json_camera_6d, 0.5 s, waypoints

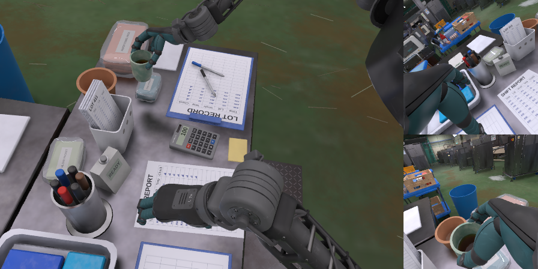R -185 -239 992, -60 74 31, -59 -67 45, 63, tips 15 7 125, 24 84 125, 6 85 125, -10 42 56. L -45 154 603, -8 56 83, 97 24 -7, 96, tips 15 12 123, 21 -106 124, 4 -106 125, -13 -107 122. Base. Camera 846, 6 -59 -81
{"right": {"position": [-0.185, -0.239, 0.992], "rotation": [-0.542, -0.089, -0.836, -0.592, -0.665, 0.455], "gripper": 0.063, "thumb": [0.015, 0.007, 0.125], "index": [0.024, 0.084, 0.125], "middle": [0.006, 0.085, 0.125], "ring": [-0.010, 0.042, 0.056]}, "left": {"position": [-0.045, 0.154, 0.603], "rotation": [0.237, -0.794, 0.560, 0.968, 0.240, -0.069], "gripper": 0.096, "thumb": [0.015, 0.012, 0.123], "index": [0.021, -0.106, 0.124], "middle": [0.004, -0.106, 0.125], "ring": [-0.013, -0.107, 0.122]}, "base": [0.000, 0.000, 0.000]}

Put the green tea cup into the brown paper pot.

{"right": {"position": [-0.303, -0.245, 0.989], "rotation": [-0.576, -0.110, -0.810, -0.530, -0.704, 0.473], "gripper": 0.048, "thumb": [0.017, 0.027, 0.123], "index": [0.023, 0.074, 0.124], "middle": [0.006, 0.075, 0.123], "ring": [-0.010, 0.041, 0.057]}, "left": {"position": [-0.046, 0.154, 0.602], "rotation": [0.237, -0.794, 0.561, 0.968, 0.240, -0.069], "gripper": 0.096, "thumb": [0.015, 0.012, 0.123], "index": [0.021, -0.106, 0.124], "middle": [0.004, -0.106, 0.125], "ring": [-0.013, -0.107, 0.122]}, "base": [0.000, 0.000, 0.000]}
